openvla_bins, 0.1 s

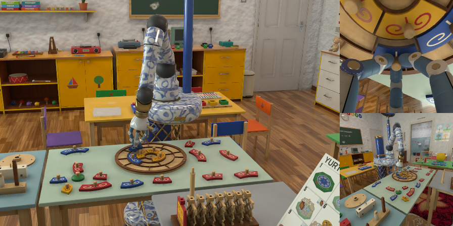R -158 144 1763, -19 89 42, -89 2 -45, 8, tips 0 -12 146, 10 6 146, -10 6 146. Base. Camera 1480, 1 -95 -31

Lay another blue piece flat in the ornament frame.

128 130 129 126 126 128 0 128 128 128 128 128 128 128 128 128 128 128 128
